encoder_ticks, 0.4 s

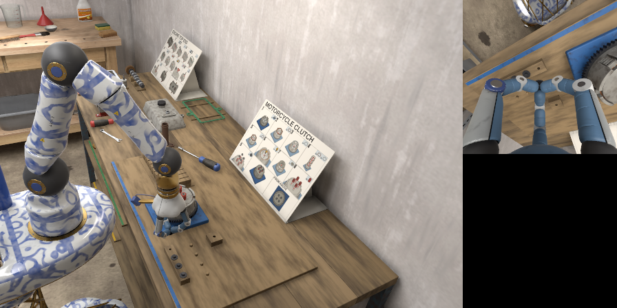R joints 40 12 2 132 -1 35 -63, 318 -203 103, 1 -1 -100, 90 44 0, 5, tips 0 -11 132, 9 5 132, -9 5 132. Torso joints 535. Base. Camera -36 -923 919, 51 66 -56, 82 -57 7
2504,2189,2073,3548,2035,2449,1327,5,0,-11,132,9,5,132,-9,5,132,535,0,0,2048

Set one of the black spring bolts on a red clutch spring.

2492,2151,2154,3512,2019,2526,1028,0,0,-7,129,2,1,127,-2,1,127,535,0,0,2048
